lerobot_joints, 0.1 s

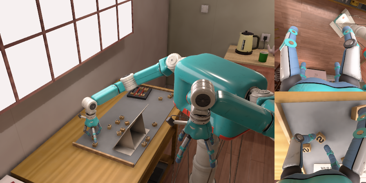R joints 43 47 -37 59 61 -83 -155, 528 -445 49, 1 1 -100, -96 27 0, 33, tips 0 -23 123, 96 0 108, 0 23 123, -98 0 106. L joints 94 68 -59 88 -74 112 -45, 464 319 461, 0 0 -100, 0 -100 0, 126, tips 0 73 123, 73 0 123, 0 -73 123, -73 0 123. Torso joints 530. Base. Camera 957 747 1043, -47 -73 -49, -84 54 -2
{"right_j1.pos": 42.6, "right_j2.pos": 46.6, "right_j3.pos": -36.7, "right_j4.pos": 58.7, "right_j5.pos": 61.5, "right_j6.pos": -83.0, "right_j7.pos": -154.6, "right_grip.pos": 26, "right_thumb_x.pos": 0.0, "right_thumb_y.pos": -23.1, "right_thumb_z.pos": 123.1, "right_index_x.pos": 96.2, "right_index_y.pos": 0.0, "right_index_z.pos": 107.8, "right_middle_x.pos": 0.0, "right_middle_y.pos": 23.2, "right_middle_z.pos": 122.8, "right_ring_x.pos": -98.2, "right_ring_y.pos": 0.0, "right_ring_z.pos": 106.3, "left_j1.pos": 93.5, "left_j2.pos": 68.3, "left_j3.pos": -59.1, "left_j4.pos": 88.1, "left_j5.pos": -74.2, "left_j6.pos": 111.9, "left_j7.pos": -45.2, "left_grip.pos": 100, "left_thumb_x.pos": 0.0, "left_thumb_y.pos": 72.7, "left_thumb_z.pos": 123.1, "left_index_x.pos": 72.8, "left_index_y.pos": 0.0, "left_index_z.pos": 123.1, "left_middle_x.pos": 0.0, "left_middle_y.pos": -72.8, "left_middle_z.pos": 123.1, "left_ring_x.pos": -72.8, "left_ring_y.pos": 0.0, "left_ring_z.pos": 123.1, "t1.pos": 529.8, "forward.pos": 0.0, "left.pos": 0.0, "turn_left.pos": 0.0}

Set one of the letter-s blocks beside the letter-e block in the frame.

{"right_j1.pos": 42.2, "right_j2.pos": 45.5, "right_j3.pos": -37.2, "right_j4.pos": 57.0, "right_j5.pos": 60.8, "right_j6.pos": -81.5, "right_j7.pos": -155.4, "right_grip.pos": 26, "right_thumb_x.pos": 0.0, "right_thumb_y.pos": -23.0, "right_thumb_z.pos": 123.1, "right_index_x.pos": 98.4, "right_index_y.pos": 0.0, "right_index_z.pos": 105.8, "right_middle_x.pos": 0.0, "right_middle_y.pos": 23.7, "right_middle_z.pos": 123.0, "right_ring_x.pos": -97.9, "right_ring_y.pos": 0.0, "right_ring_z.pos": 106.7, "left_j1.pos": 93.5, "left_j2.pos": 68.3, "left_j3.pos": -59.2, "left_j4.pos": 88.1, "left_j5.pos": -74.2, "left_j6.pos": 111.9, "left_j7.pos": -45.2, "left_grip.pos": 100, "left_thumb_x.pos": 0.0, "left_thumb_y.pos": 72.7, "left_thumb_z.pos": 123.1, "left_index_x.pos": 72.8, "left_index_y.pos": 0.0, "left_index_z.pos": 123.1, "left_middle_x.pos": 0.0, "left_middle_y.pos": -72.8, "left_middle_z.pos": 123.1, "left_ring_x.pos": -72.8, "left_ring_y.pos": 0.0, "left_ring_z.pos": 123.1, "t1.pos": 529.8, "forward.pos": 0.0, "left.pos": 0.0, "turn_left.pos": 0.0}
